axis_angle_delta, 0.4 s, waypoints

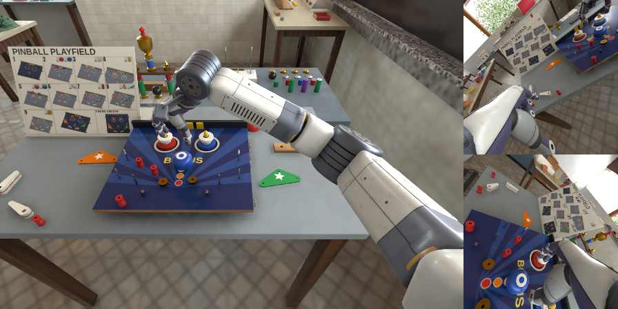R 628 26 944, 7 -6 -100, 68 74 1, 67, tips 15 6 125, 23 88 126, 6 88 125, -10 40 66, -22 39 60. L 377 442 1006, 0 0 -100, -99 10 0, 72, tips 15 13 123, 15 -106 124, 6 -43 75, -10 -40 66, -22 -39 59. Base. Head -13 44. Camera 130 -19 1335, 70 -16 -70, -22 -98 0

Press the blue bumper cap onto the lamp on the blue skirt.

right position: -0.8 -0.7 -2.9; rotation: 0.67 0.75 0.00 5.1; gripper: 6.7; thumb: 0.0 -0.1 0.0; index: 0.0 0.0 0.0; middle: 0.0 0.0 0.0; ring: 0.0 0.0 0.0; little: 0.0 0.0 0.0
left position: 0.0 0.0 0.0; rotation: 0.69 0.72 0.05 0.1; gripper: 7.2; thumb: 0.0 0.0 0.0; index: 0.0 0.0 0.0; middle: 0.0 0.0 0.0; ring: 0.0 0.0 0.0; little: 0.1 0.1 0.0
base: 0.0 0.0 0.0
